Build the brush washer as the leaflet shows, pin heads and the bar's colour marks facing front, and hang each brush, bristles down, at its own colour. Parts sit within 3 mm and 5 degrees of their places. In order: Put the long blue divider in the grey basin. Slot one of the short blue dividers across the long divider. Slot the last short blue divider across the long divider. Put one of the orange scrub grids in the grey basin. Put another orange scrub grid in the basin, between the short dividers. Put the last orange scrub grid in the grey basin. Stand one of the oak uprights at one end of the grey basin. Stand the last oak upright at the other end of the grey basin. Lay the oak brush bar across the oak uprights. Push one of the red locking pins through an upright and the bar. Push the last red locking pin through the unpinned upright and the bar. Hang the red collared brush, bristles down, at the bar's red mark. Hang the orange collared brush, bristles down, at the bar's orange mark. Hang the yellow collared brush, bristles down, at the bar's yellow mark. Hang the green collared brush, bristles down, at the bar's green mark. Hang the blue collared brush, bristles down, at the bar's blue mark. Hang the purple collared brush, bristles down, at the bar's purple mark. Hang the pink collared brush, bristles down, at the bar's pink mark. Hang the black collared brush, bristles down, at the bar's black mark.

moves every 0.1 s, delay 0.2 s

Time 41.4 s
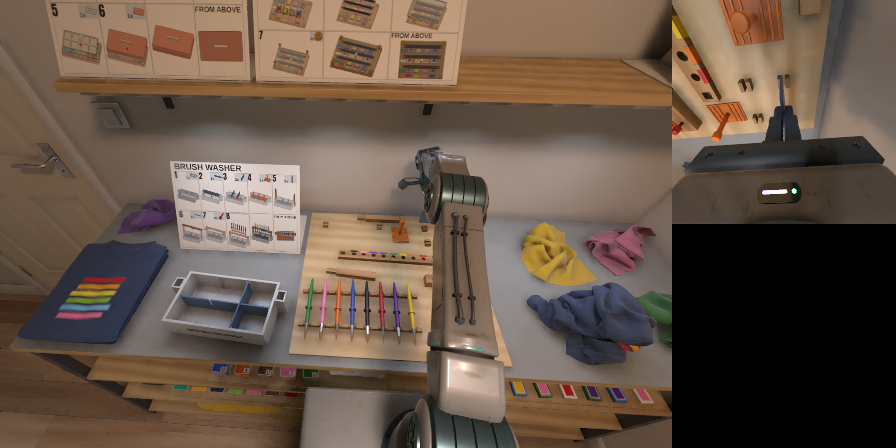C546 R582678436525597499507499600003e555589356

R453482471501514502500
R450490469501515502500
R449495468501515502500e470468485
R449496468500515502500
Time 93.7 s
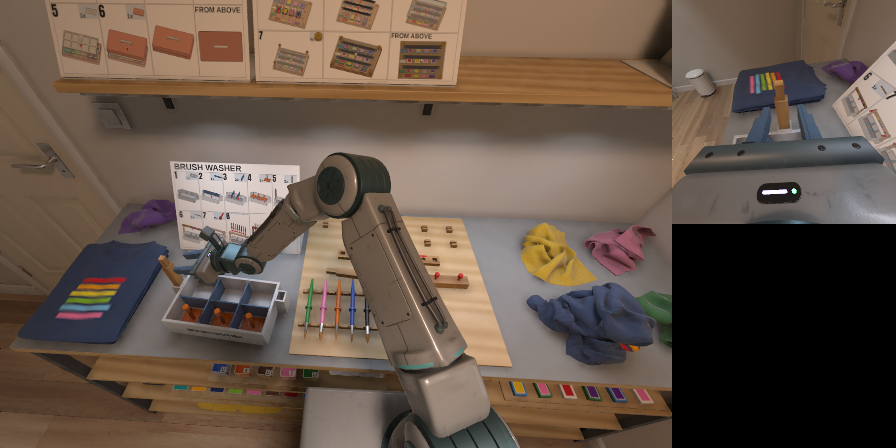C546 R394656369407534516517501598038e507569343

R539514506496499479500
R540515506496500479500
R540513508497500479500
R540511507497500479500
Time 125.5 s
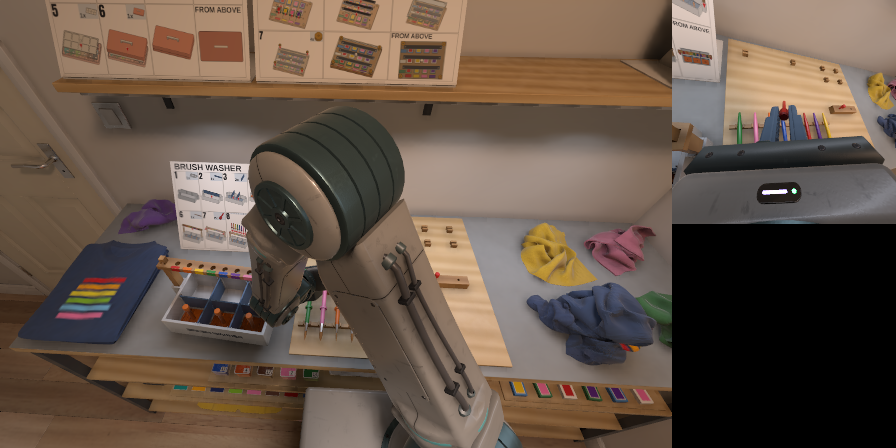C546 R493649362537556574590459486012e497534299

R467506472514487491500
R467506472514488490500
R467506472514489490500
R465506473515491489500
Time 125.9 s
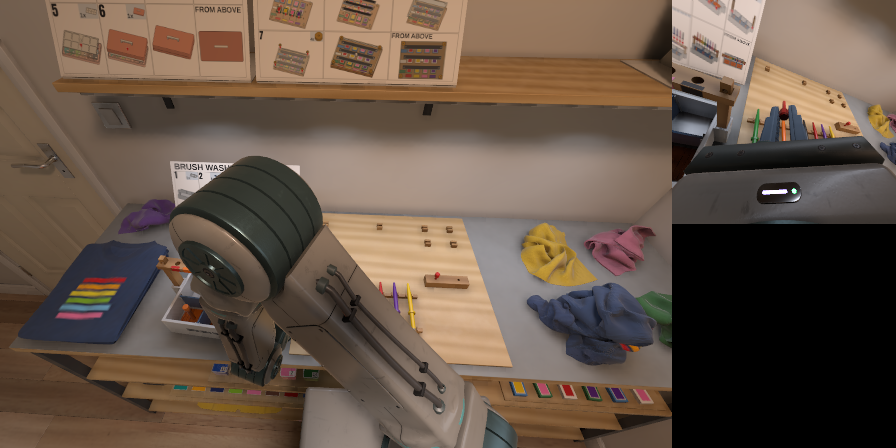C546 R480651350526538589587451495012e481543295

R464505476515492488500
R465505485515494487500
R469504496513495487500
R481503510509497491500
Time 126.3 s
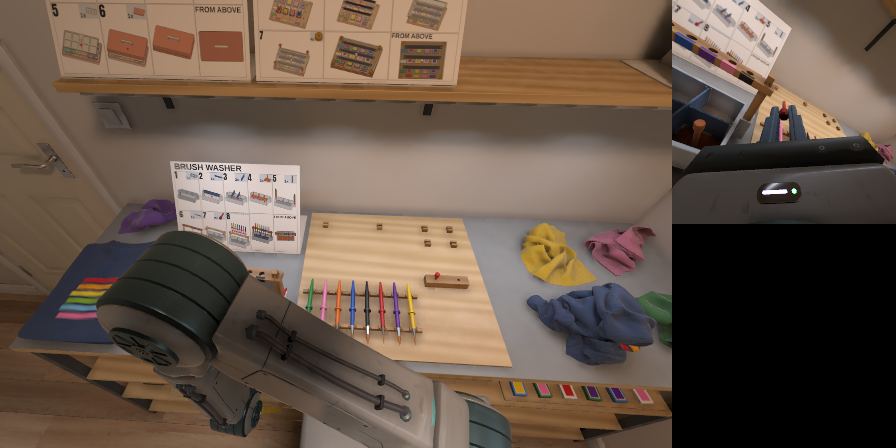C546 R464654339517513598578437495012e464557287

R493501519504498495500
R500500517
R501500508
hold
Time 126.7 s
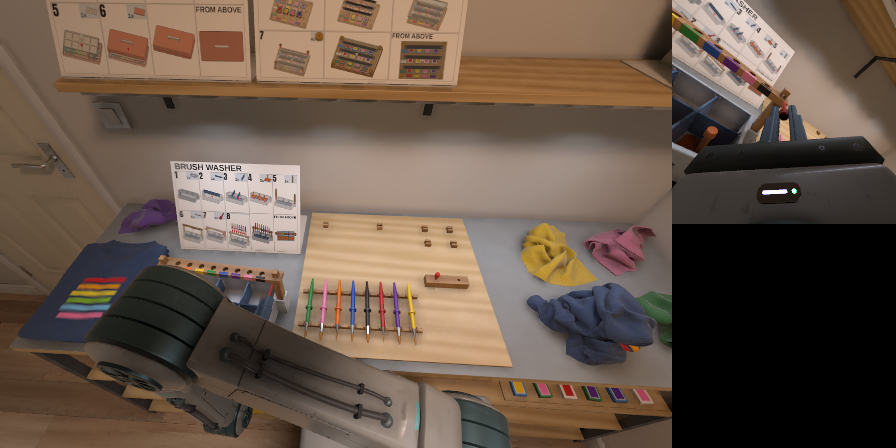C546 R458655343514500599570430490012e457567285

hold
R501500502
R500500504
R501500507
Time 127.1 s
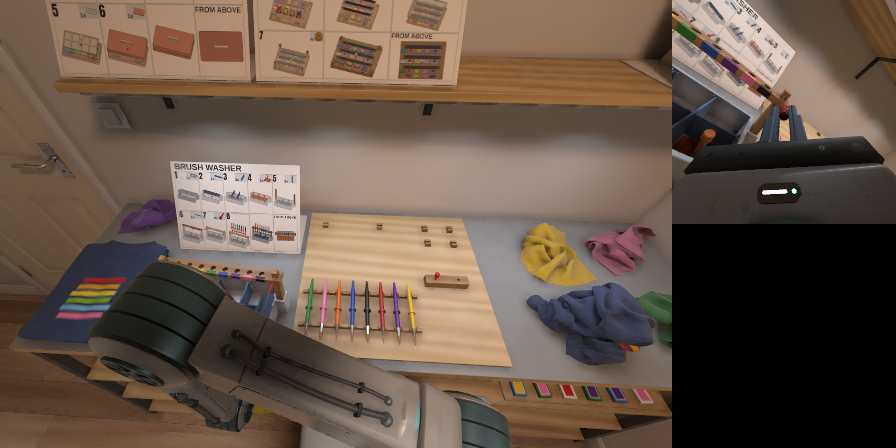C546 R458655344514501599570430491012e457567286

R501500510
R502500511
R502500510
R501500506
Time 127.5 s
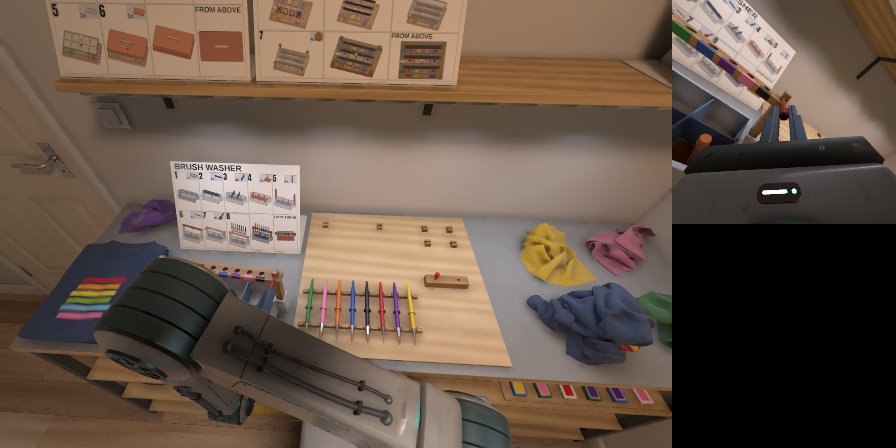C546 R458655347514501599570430490012e458567287

hold
hold
hold
R501500505
R502500510
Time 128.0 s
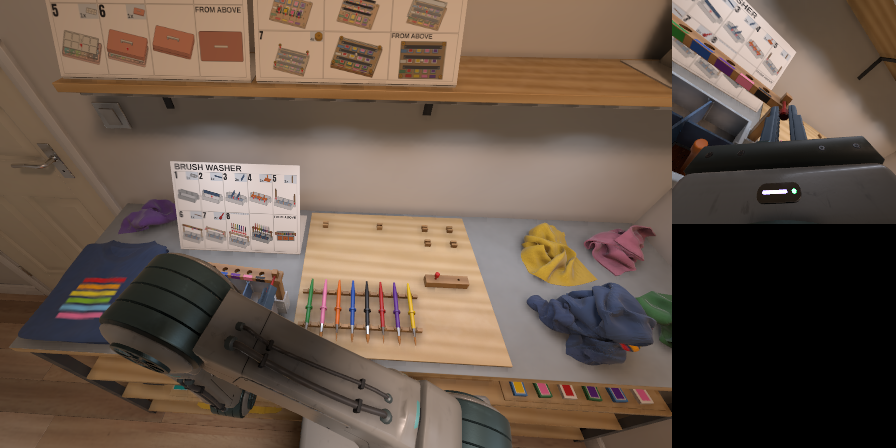C546 R458655349514501599570430491012e458567289

R502500512
R502500511
R501500510
R502500509
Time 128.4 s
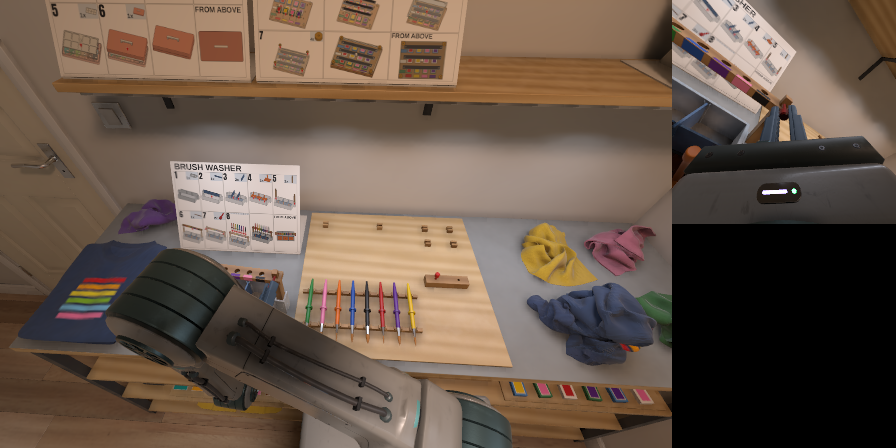C546 R459655352514501599570430490012e458567290

R502499506
R501499502
hold
R500500500
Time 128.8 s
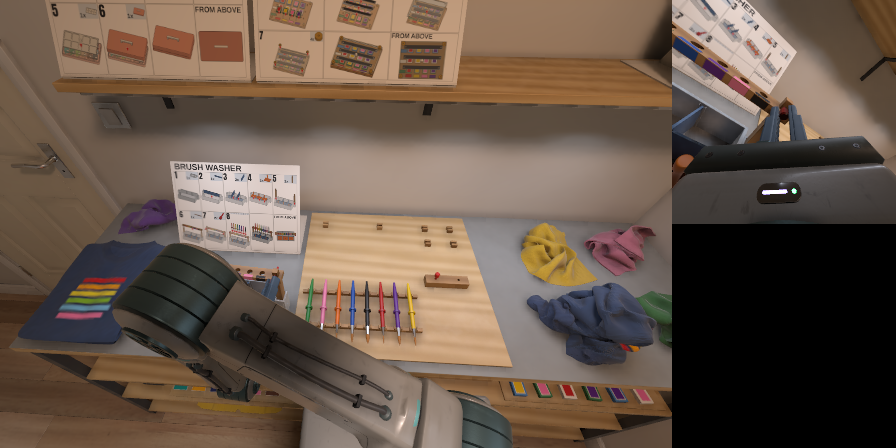C546 R459655355514501599571430491012e459567292

hold
R500500500501500500516
hold
hold
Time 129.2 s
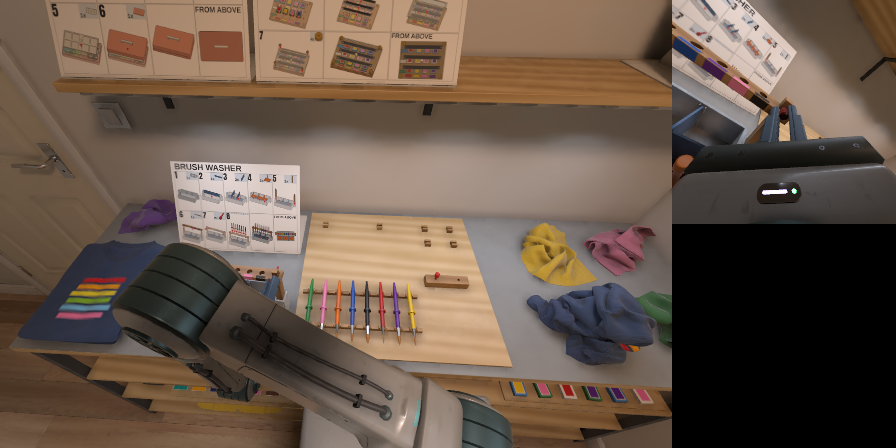C546 R459655355514501599571430491012e459567292

hold
hold
hold
R500500499
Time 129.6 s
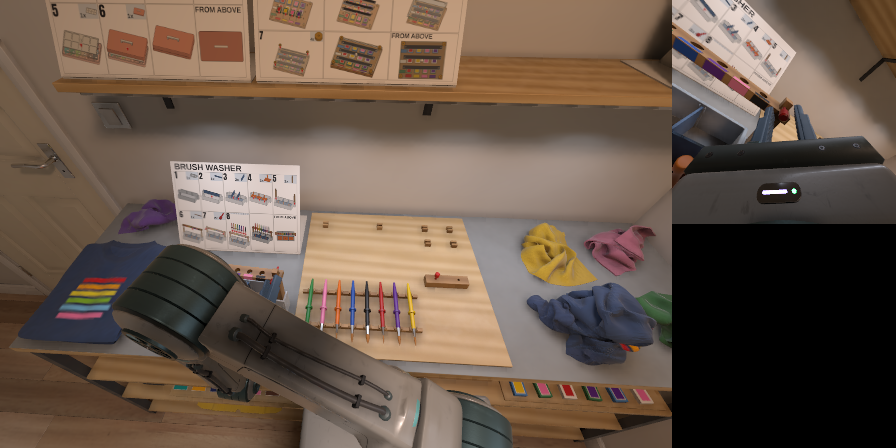C546 R459655355514500599570430490028e459568292

R500500498
R500500496
R500500496
R500500496
R500500494499500500500
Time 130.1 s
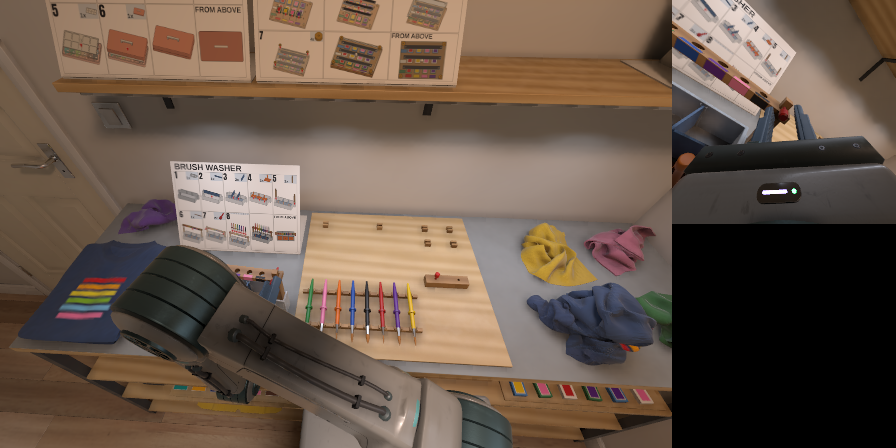C546 R459655354514500599570430490028e459568292

R501500484498500501500
R506500477496500501500
R520501483490502501500
R536502497485505501500
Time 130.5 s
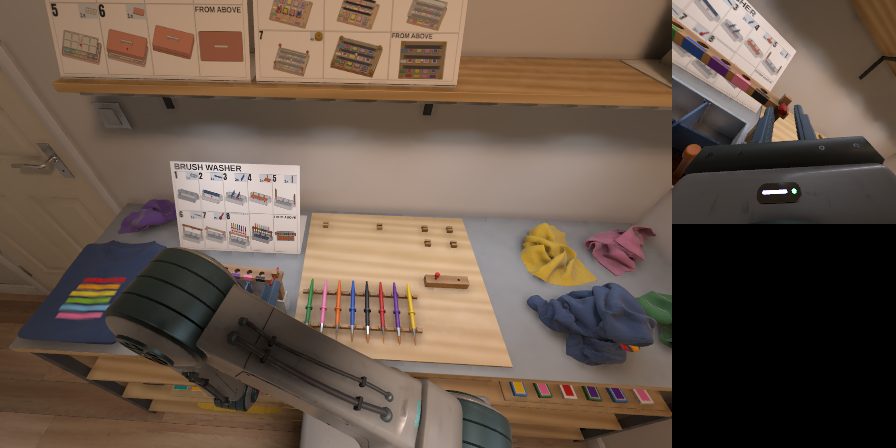C546 R459655351514501599571430491028e459567290

R545503510481507502500
R545504515480507501500
R542503518481508500500
R540502519482510499500
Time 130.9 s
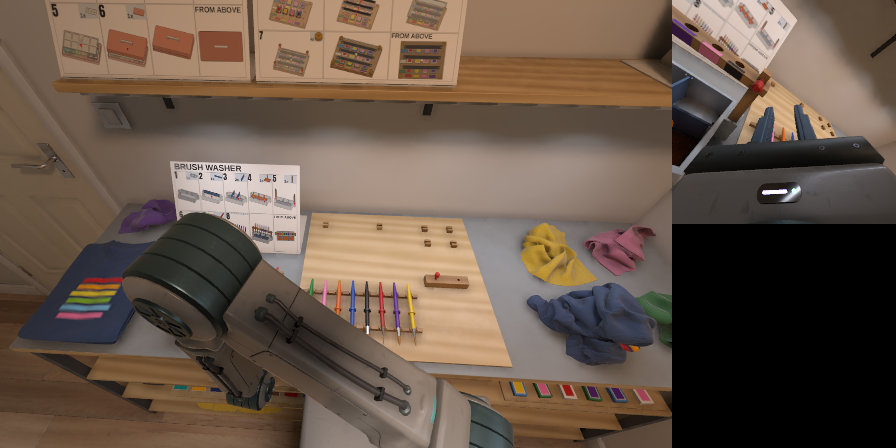C546 R471656349519519596572430500028e466557293

R539502520482511498500
R538502519482511498500
R537502520483512497500
R535502521483512496500
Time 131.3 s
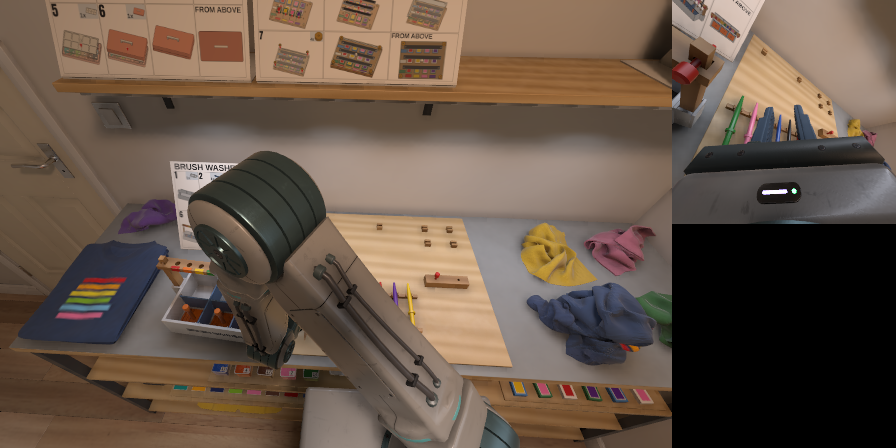C546 R489657357532545583571431510028e482545301

R534502522484512495500
R536502522484512495500
R539503522483512496500
R543504521483512498500
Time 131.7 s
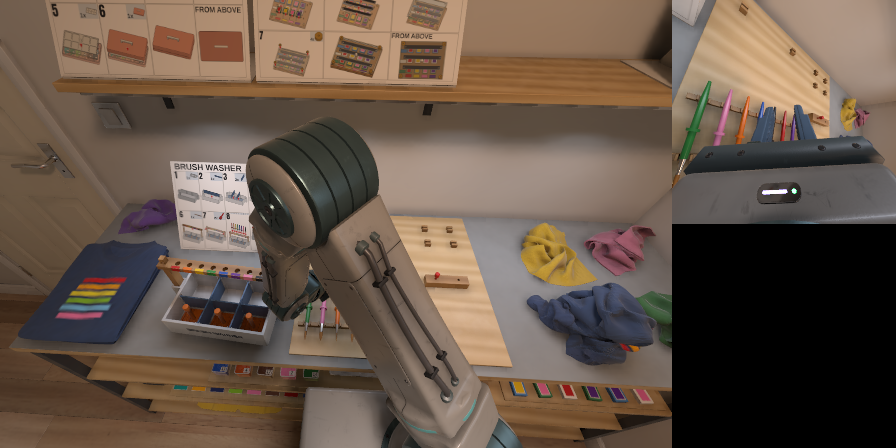C546 R503658366548559565569429514028e494540306

R549506517483509502500
R553508511483505506500
R552510504485501511500
R548511498488498515503
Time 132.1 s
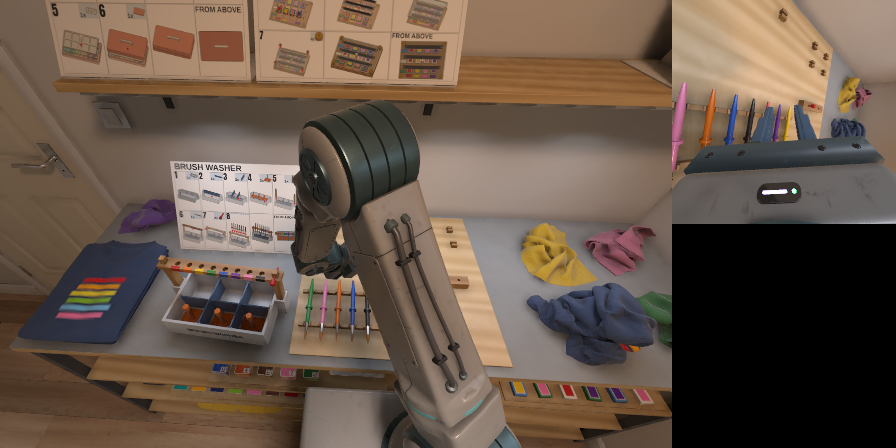C546 R521660373556572542571433521028e504539314

R543512494491495518500
R539511493493494519500
R537511494494494519500
R535511495494495518500
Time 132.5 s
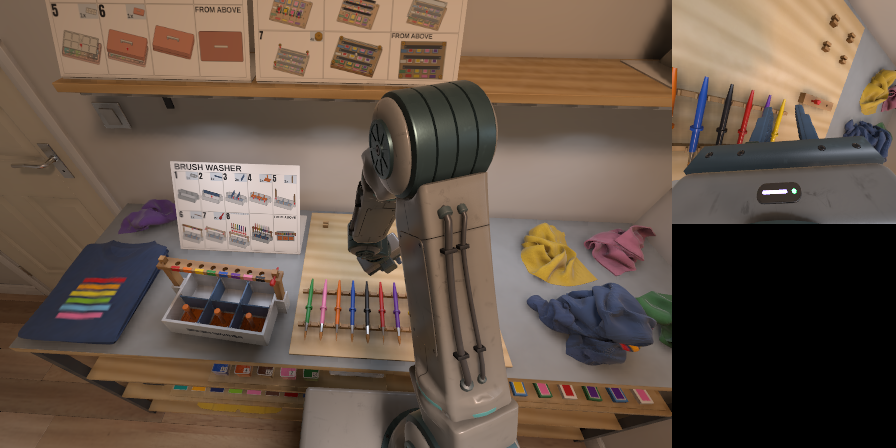C546 R539665373537587531582453533031e521535316

R533510499494496515500
R531509502493497511500e566507504
R529509504493498510500e564511503
R531510506492498509503e564517502
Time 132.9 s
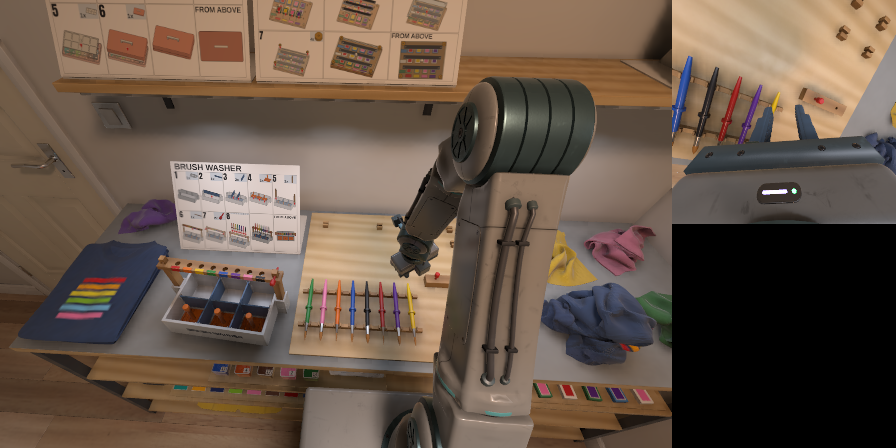C546 R551668372517595526588474540031e542534317

R539511512488499509500e567526505
R542512516486500508500
R536510516487500506500
R524507511491500503500
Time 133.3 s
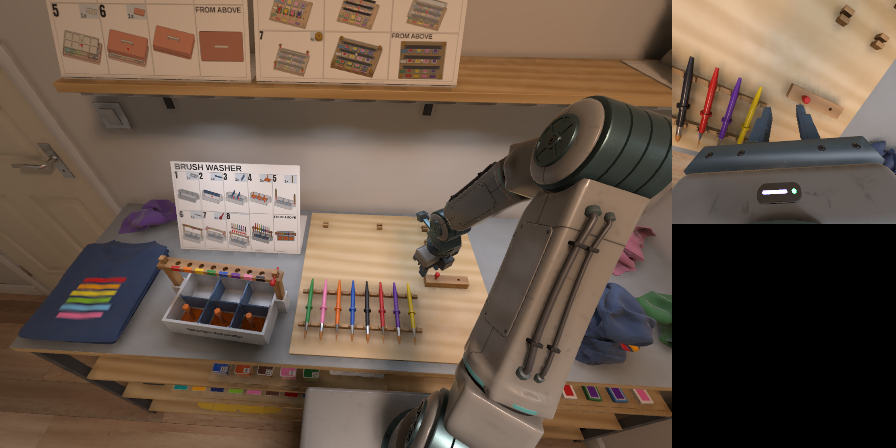C546 R564672375505599514589489544034e568540319

R511503505495500500500
hold
hold
R500499500
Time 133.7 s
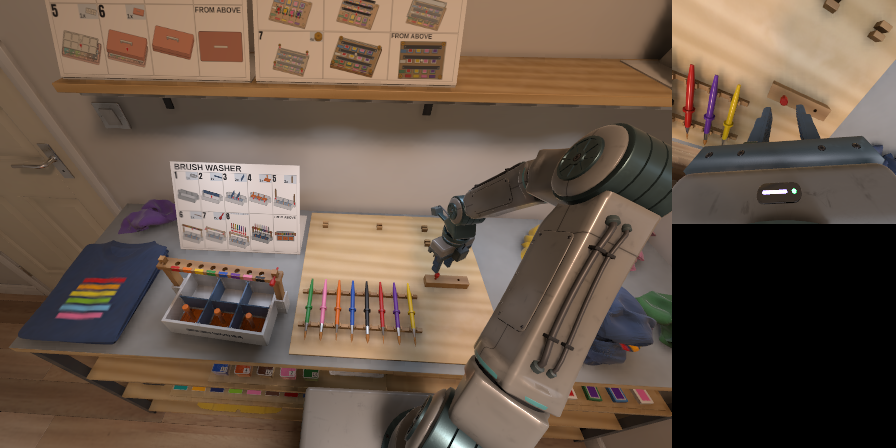C546 R575675379499600500589501545034e580550322

R500500500
R500507501
R500516500
R500521501
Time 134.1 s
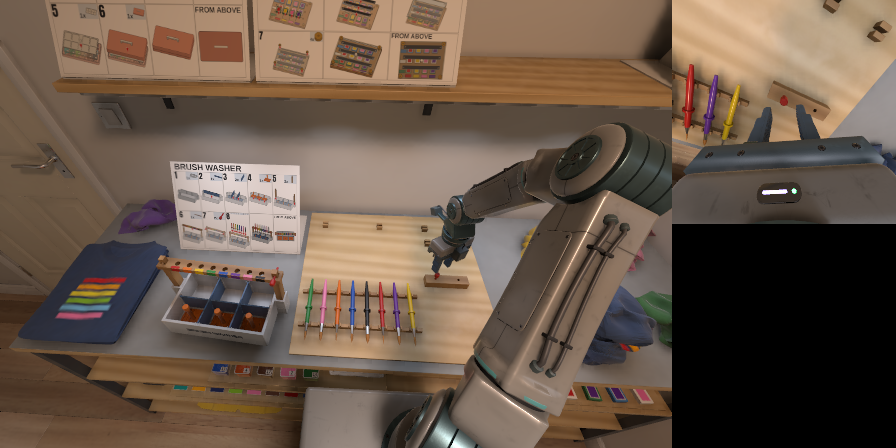C546 R575675380499600500589500545034e580550322

R500520500
R499517500
R500515500
R501510500
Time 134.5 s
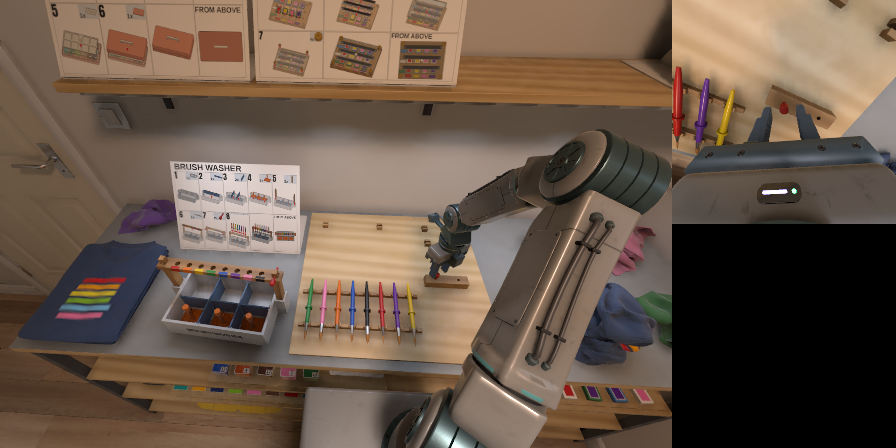C546 R575682380499600500589500545034e580554326

hold
hold
R499500500500501500466
hold
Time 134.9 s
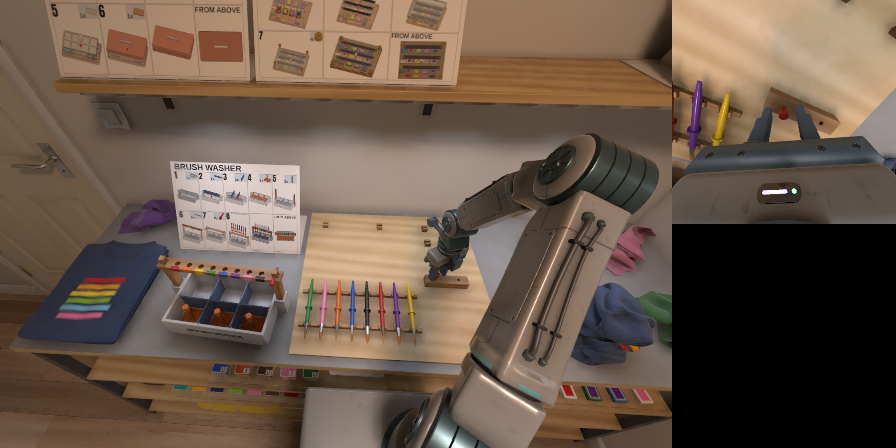C546 R575686380499600500589500545034e581556328

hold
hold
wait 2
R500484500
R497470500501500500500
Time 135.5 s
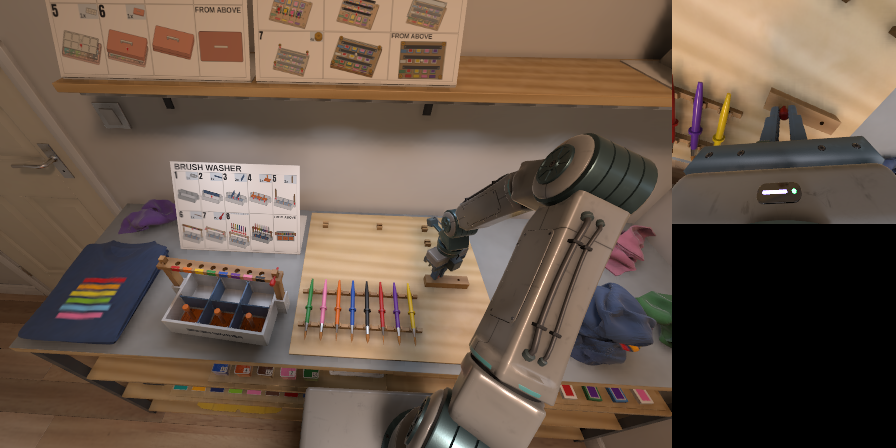C546 R575686380499600500590500544012e580556328

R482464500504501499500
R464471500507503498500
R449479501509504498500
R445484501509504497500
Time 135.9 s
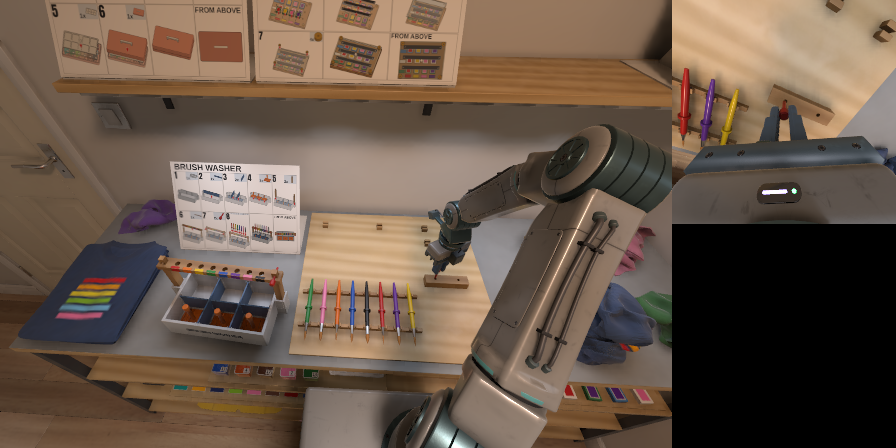C546 R572677380500600503590499543013e578550324

R444487500509504497500
R444487501509504496500
R443487501509504495500e439485494
R444486500508504495500e439488491
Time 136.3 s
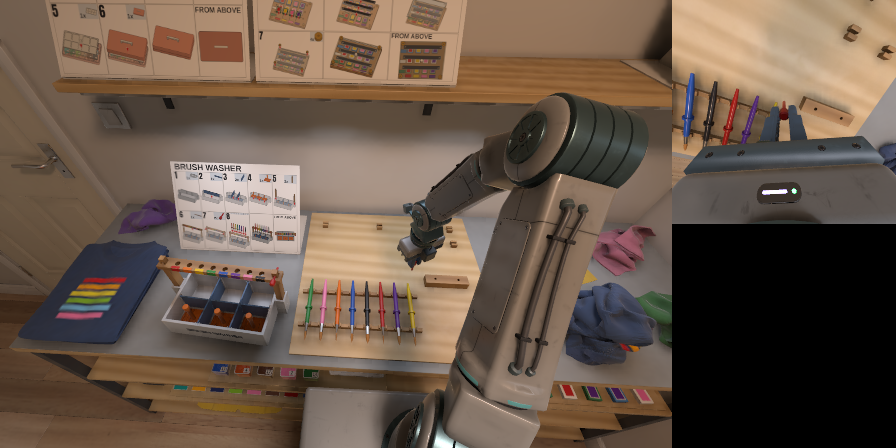C546 R552670380504599515592490538012e558540322

R444487500508505495500e440491488
R444487500508505495500e442494485
R444487500508504495500e446497484
R444486499508504495500e451499483
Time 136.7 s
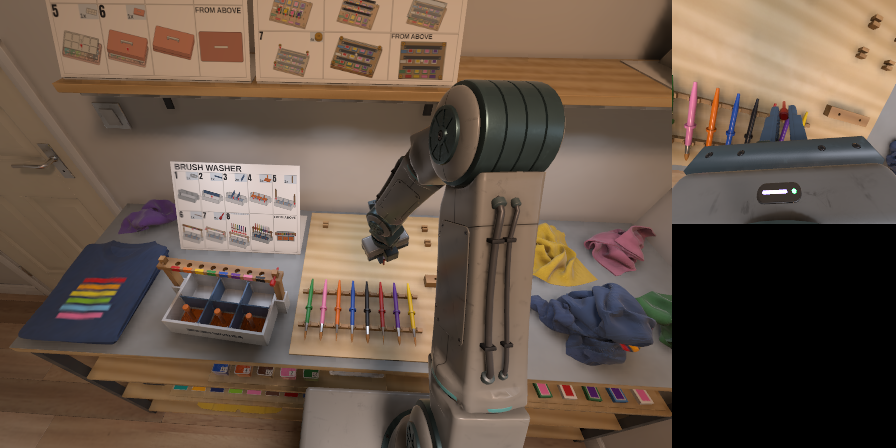C546 R529665380512596526593480530012e534535318

R444487498509504495500
R444487498509504496500
R444487497510504497500
R444487496511504497500
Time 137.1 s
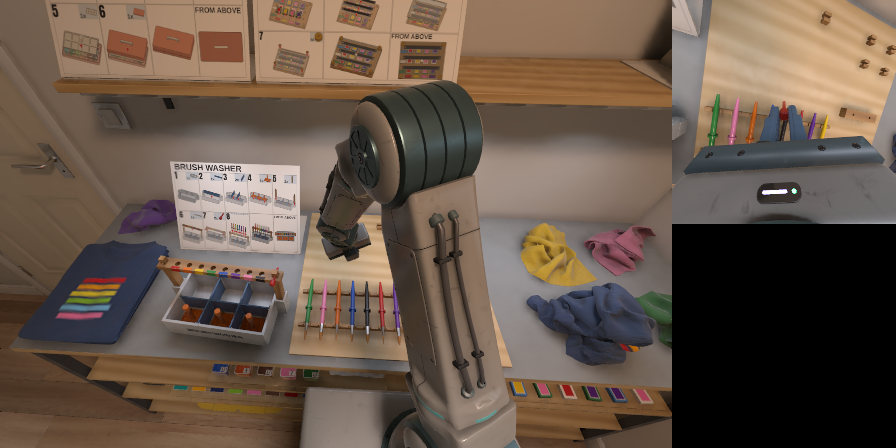C546 R507660379520591535593471522012e514534312

R443488495512504498500
R443488495512503498500
R444489494513503499500
R444488493514502500500
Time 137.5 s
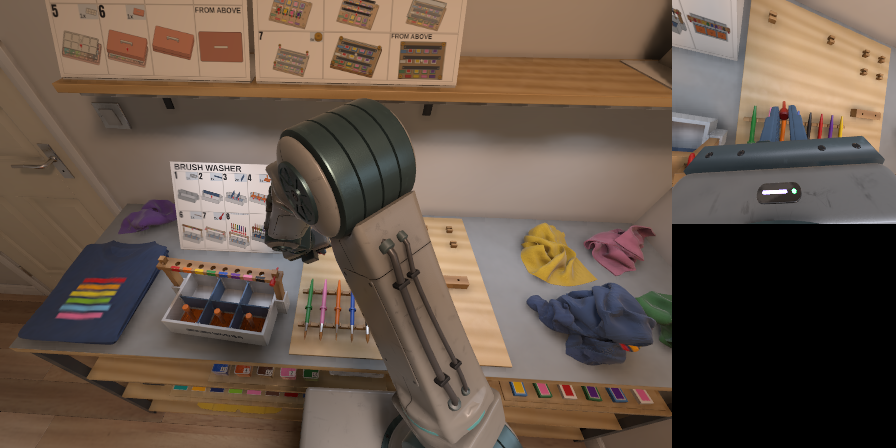C546 R484655378526584547593465512012e499536305

R443489492516502502500
R443489491517502503500
R443489490518501504500
R443489489518501504500
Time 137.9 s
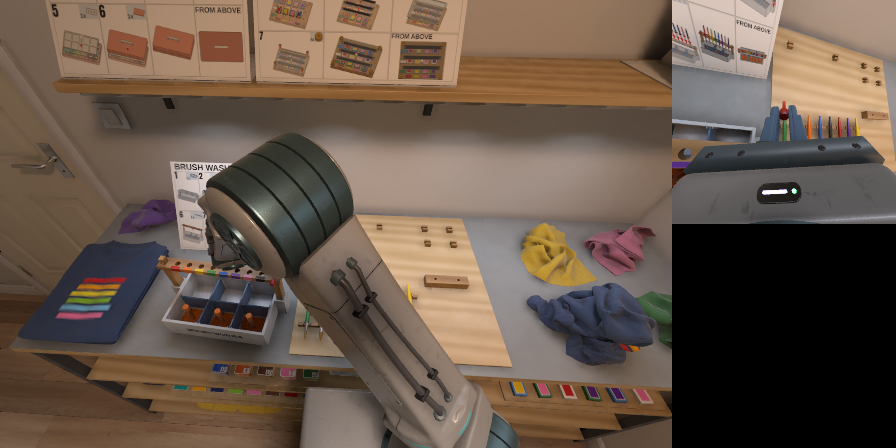C546 R465651375528576559593463503012e486541297

R444490488519500505500
R444490487519500505500
R444490486519499506500
R445489486520499506500
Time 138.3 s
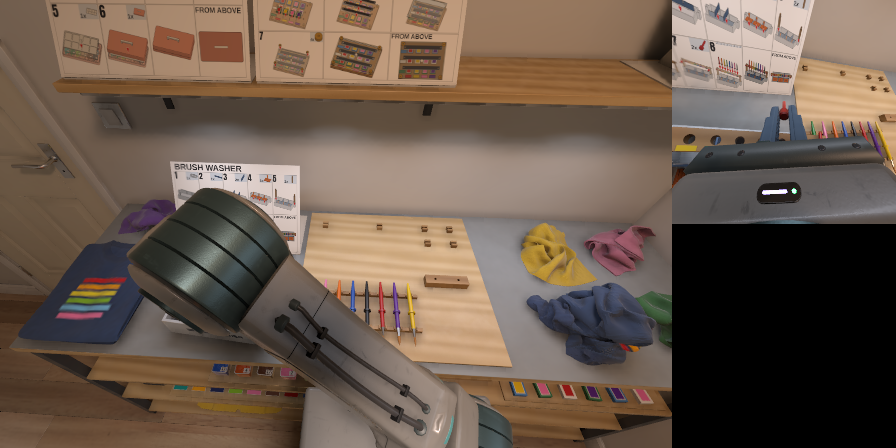C546 R439646370526559577595470491012e473548288

R445490485520498506500
R445490484520498506500
R445490484520498506500
R445491484519498506500
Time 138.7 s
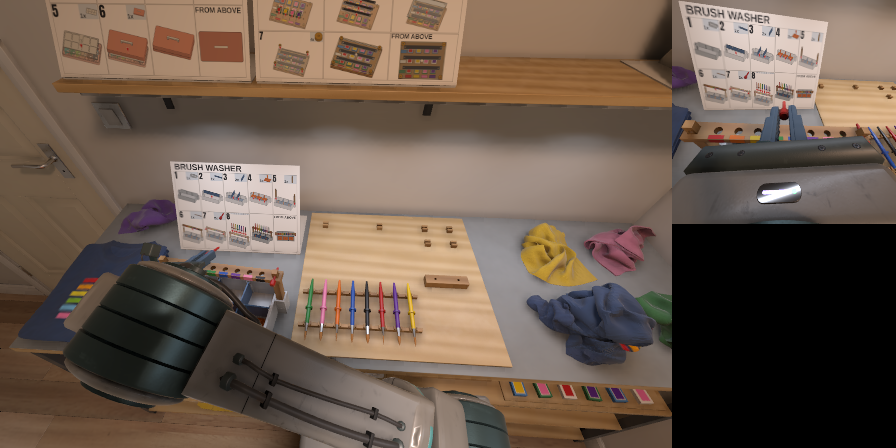C546 R417642365521538590597481486012e460560279

R445497484519498506500
R448506485518497506500
R459524488515497505500
R472538492510498503500
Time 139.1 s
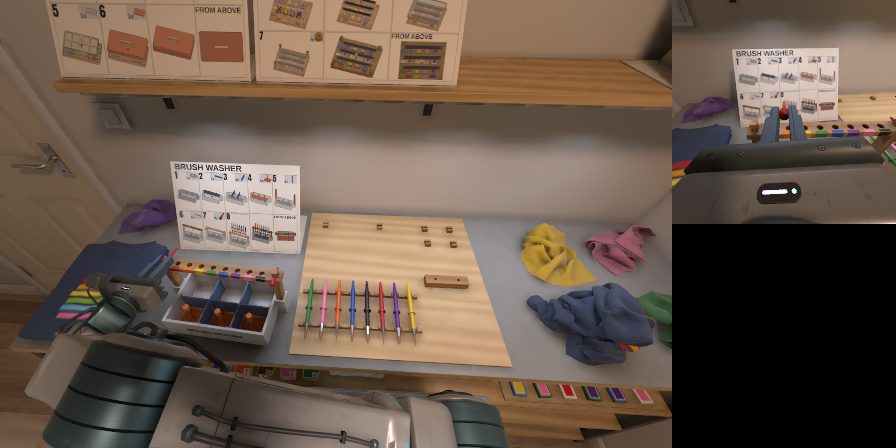C546 R395639358517515597598493484012e450578272

R486540496505499501500
R495531499
R501517500
hold
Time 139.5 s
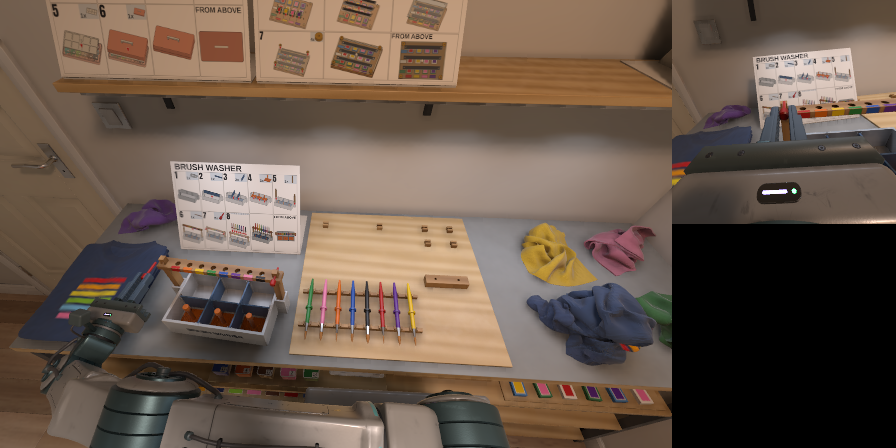C546 R382651354514501599599500486012e444603271

R501501501
R500499501500500500500
hold
R501500501
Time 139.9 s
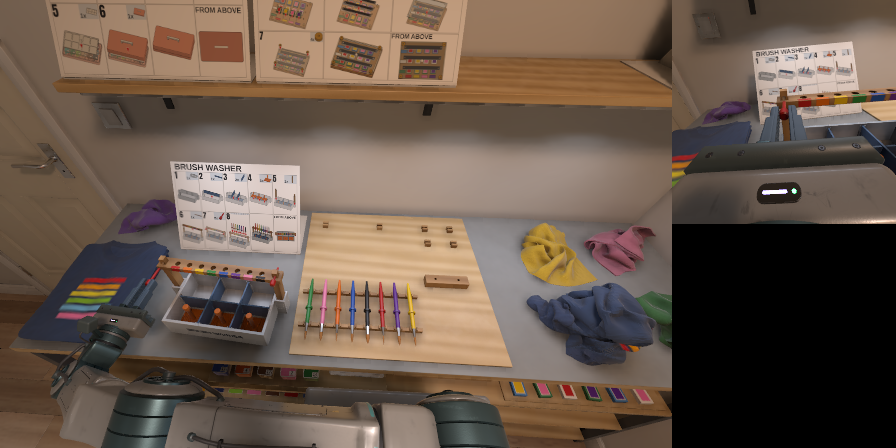C546 R382656354514501599599500486012e443607271

R501500503501500500500
R501499505
R501499507501500500500
R501499507
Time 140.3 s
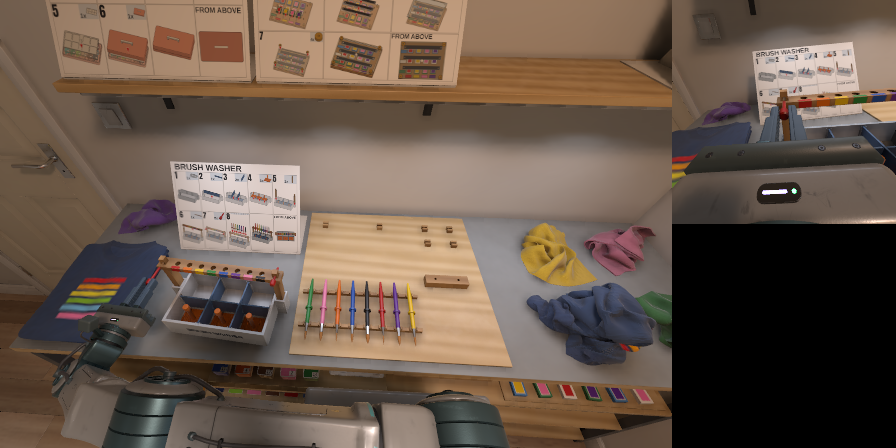C546 R382656355514500599599501486012e443607272

R501500508
R501500507
R501500507
R501500505
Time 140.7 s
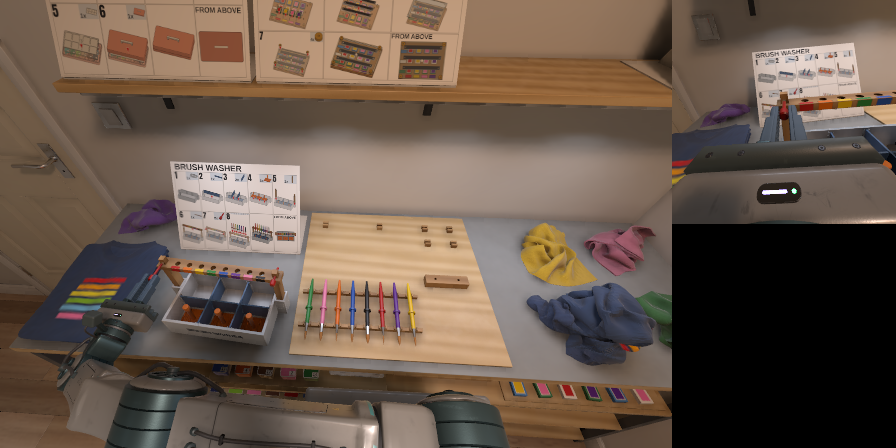C546 R383655358514499599599501486012e443608273

hold
R501500501
hold
hold
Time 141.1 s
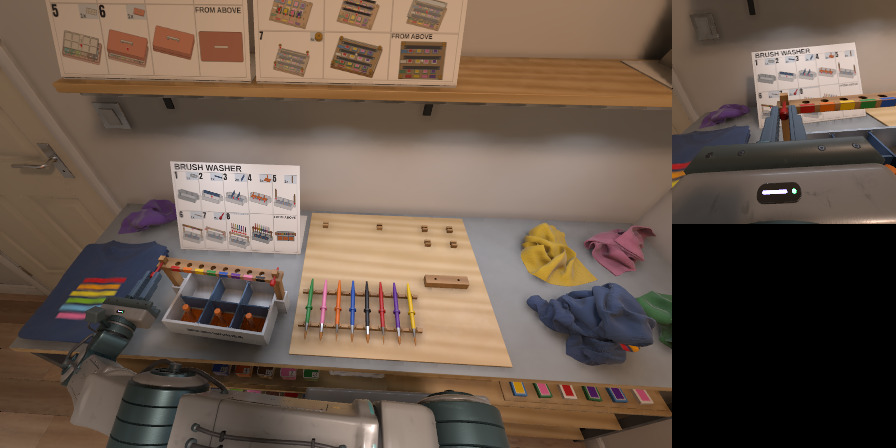C546 R383656360514499599599501486012e443608274

R501499504
R501499509
R502499513
R502500512
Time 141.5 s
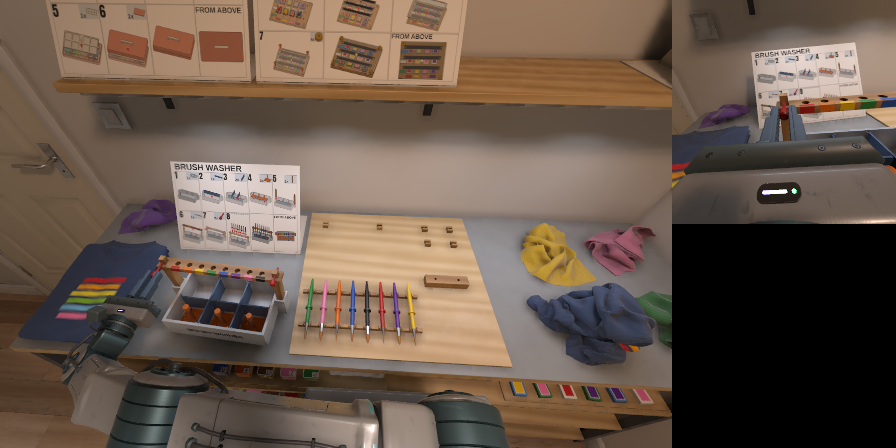C546 R383655361514499599599501486012e443608275

R502500510
R502500509
hold
hold
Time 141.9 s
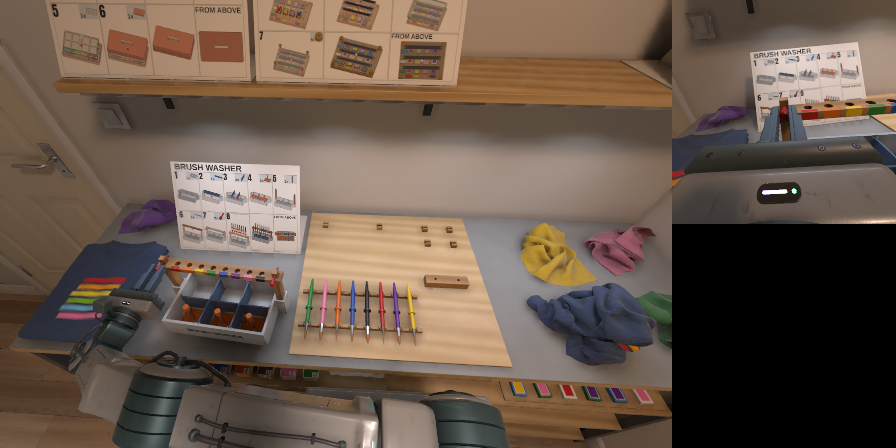C546 R384655365514499599599501486012e443609277

R500500500
hold
hold
R501500500500500501516
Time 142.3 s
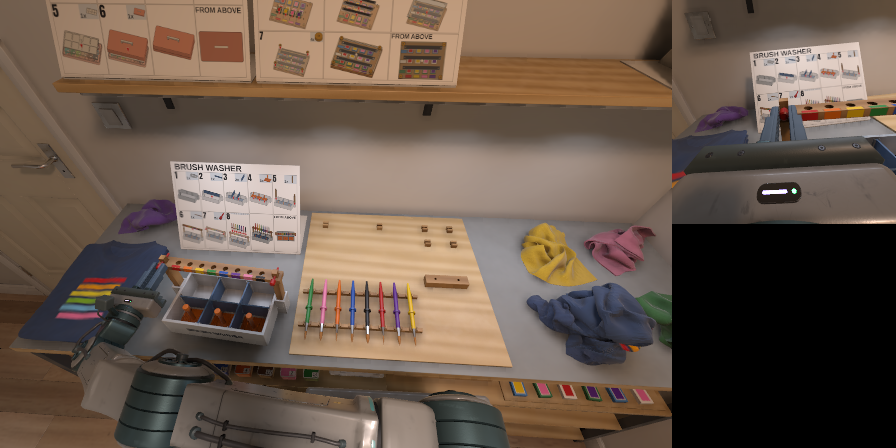C546 R384655366514499599599501486012e444609278

hold
hold
hold
hold
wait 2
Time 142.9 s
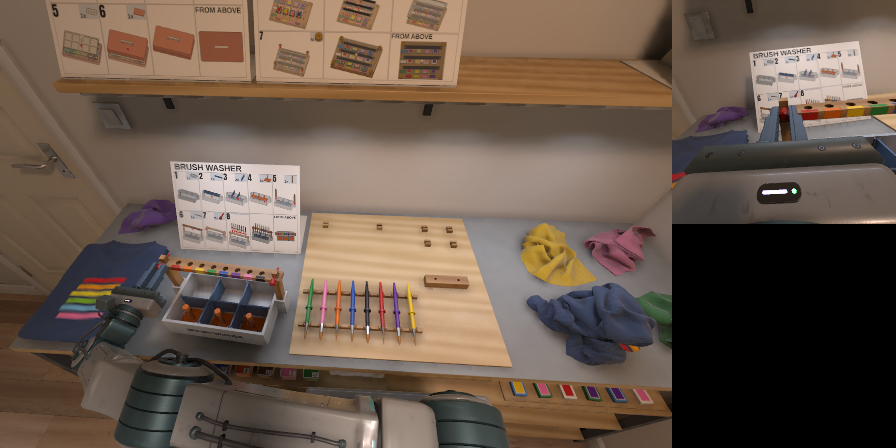C546 R384655366514500599599502486027e444609278

hold
R500500499
R500500498
R499500496
R499499496
